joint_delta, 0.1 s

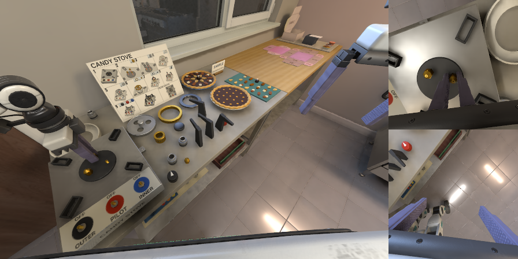R joints 123 73 -93 110 -70 114 -120, 361 -370 282, 0 0 -100, -34 -94 0, 128. L joints 100 71 -104 113 91 -84 -21, 404 341 82, 0 0 -100, 89 45 0, 18. Torso joints 390. Base. Camera 148 -5 495, 65 -5 -76, -7 -100 0

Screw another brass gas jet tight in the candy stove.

R500500500500500500500500 L501504499505496504221482 B500500500
